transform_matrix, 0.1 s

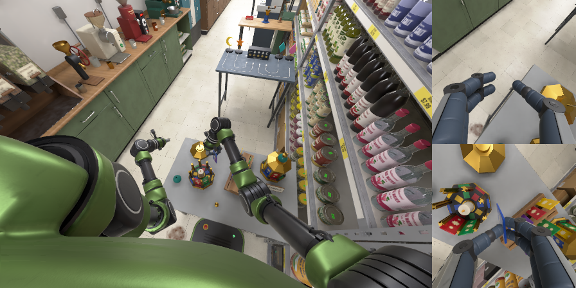R 505 143 257, 12 -11 -99, 73 -67 16, 0, tips 0 -7 143, 12 7 146, -12 6 146. L 510 511 211, 51 35 -79, 59 -81 2, 27, tips 0 23 146, 12 -22 147, -12 -21 147. Base. Camera 101 21 1006, 52 15 -84, 27 -96 0
right matrix: 0.678 0.725 0.117 0.505 0.735 -0.670 -0.109 0.143 -0.001 0.160 -0.987 0.257; gripper: 0.000; thumb: 0.000 -0.007 0.143; index: 0.012 0.007 0.146; middle: -0.012 0.006 0.146
left matrix: 0.628 0.587 0.510 0.510 0.472 -0.809 0.350 0.511 0.618 0.020 -0.786 0.211; gripper: 0.027; thumb: 0.000 0.023 0.146; index: 0.012 -0.022 0.147; middle: -0.012 -0.021 0.147
base: 0.000 0.000 0.000

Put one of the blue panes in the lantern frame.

right matrix: 0.679 0.725 0.118 0.502 0.734 -0.670 -0.109 0.147 0.000 0.160 -0.987 0.257; thumb: 0.000 0.029 0.116; index: 0.012 -0.025 0.124; middle: -0.012 -0.029 0.122
left matrix: 0.628 0.588 0.510 0.510 0.472 -0.809 0.350 0.512 0.618 0.021 -0.786 0.211; gripper: 0.028; middle: -0.012 -0.022 0.147
